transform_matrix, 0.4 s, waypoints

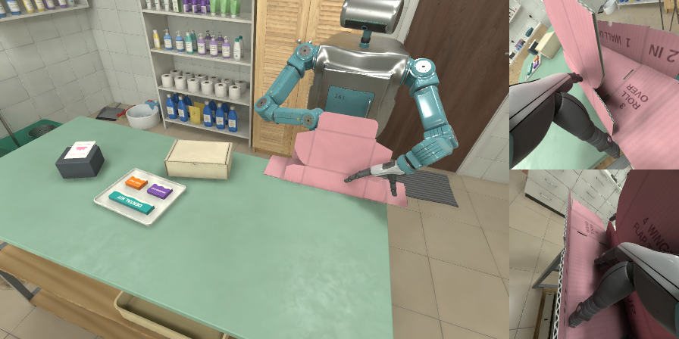R 484 3 795, 3 3 -100, 45 89 4, 96, tips 15 -12 123, 21 106 124, 4 106 126. L 564 182 824, 0 9 -100, 2 100 9, 96, tips 15 13 123, 20 -140 101, 4 -153 101. Base. Camera 1382 24 1465, -73 -28 -63, -38 92 3
right matrix: -0.890 0.455 0.033 0.484 0.456 0.890 0.029 0.003 -0.017 0.041 -0.999 0.795; gripper: 0.096; thumb: 0.015 -0.012 0.123; index: 0.021 0.106 0.124; middle: 0.004 0.106 0.126
left matrix: -1.000 0.017 0.004 0.564 0.017 0.996 0.085 0.182 -0.003 0.085 -0.996 0.824; gripper: 0.096; thumb: 0.015 0.013 0.123; index: 0.020 -0.140 0.101; middle: 0.004 -0.153 0.101
base: 0.000 0.000 0.000

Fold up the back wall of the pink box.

right matrix: -0.890 0.455 0.026 0.484 0.455 0.890 0.020 0.002 -0.014 0.030 -0.999 0.787; index: 0.022 0.106 0.124; middle: 0.003 0.108 0.126
left matrix: -1.000 0.029 -0.002 0.556 0.029 0.995 0.097 0.181 0.004 0.096 -0.995 0.809; index: 0.038 -0.148 0.090; middle: 0.005 -0.154 0.101
